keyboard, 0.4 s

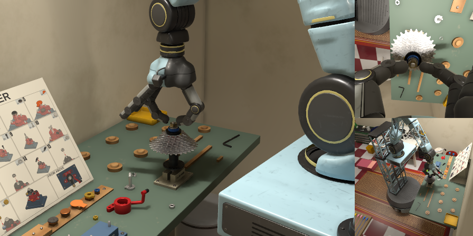R -13 452 1133, 0 100 1, -91 0 42, 20, tips 0 -23 158, 30 125 157, 0 21 161, -30 124 157. Camera 618, 0 36 93, 100 0 0

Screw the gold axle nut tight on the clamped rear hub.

> s1 q33
